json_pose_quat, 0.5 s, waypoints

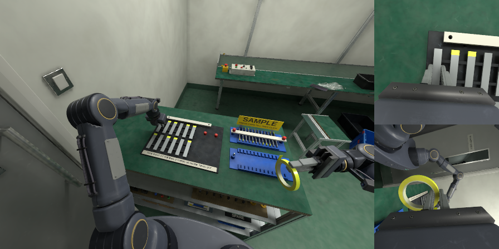R 345 -255 235, -32 94 -10, 6 13 99, 12. L 618 332 24, 34 -1 -94, -3 -100 0, 19. Base. Camera 53 19 636, 69 17 -70, 24 -97 0
{"right": {"position": [0.345, -0.255, 0.235], "rotation": [0.142, 0.084, -0.738, -0.654], "gripper": 0.012}, "left": {"position": [0.618, 0.332, 0.024], "rotation": [0.002, 0.985, -0.016, 0.172], "gripper": 0.019}, "base": [0.000, 0.000, 0.000]}

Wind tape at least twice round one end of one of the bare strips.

{"right": {"position": [0.347, -0.248, 0.235], "rotation": [0.141, 0.086, -0.738, -0.654], "gripper": 0.000}, "left": {"position": [0.613, 0.327, 0.056], "rotation": [0.008, 0.986, -0.028, 0.165], "gripper": 0.000}}
